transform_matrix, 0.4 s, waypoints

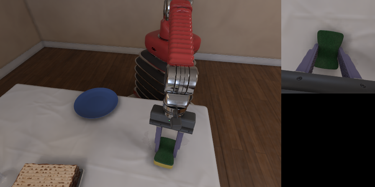R 635 -574 24, 13 -17 -98, -79 -61 0, 50. Camera 822 -805 550, -61 42 -67, 57 82 -1
matrix: 0.601 -0.789 0.131 0.635 -0.771 -0.615 -0.165 -0.574 0.211 -0.002 -0.977 0.024; gripper: 0.050

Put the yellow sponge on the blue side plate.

matrix: 0.607 -0.788 0.108 0.585 -0.774 -0.616 -0.145 -0.587 0.180 0.004 -0.984 0.061; gripper: 0.047
